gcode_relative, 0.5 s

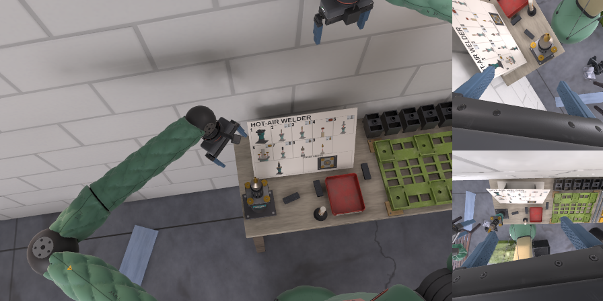R 775 -276 770, 0 0 -100, 0 -100 0, 110. L 695 78 457, -14 -30 -94, -54 82 -19, 110. Camera 209 124 1621, 39 -2 -92, -32 -94 -11

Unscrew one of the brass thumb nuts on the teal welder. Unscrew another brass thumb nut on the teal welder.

T1 G91 G1 X0.1 Y0.0 Z0.0
T2 G91 G1 X-31.1 Y7.6 Z0.9 A3.2 B10.0 C-0.9 S110.0
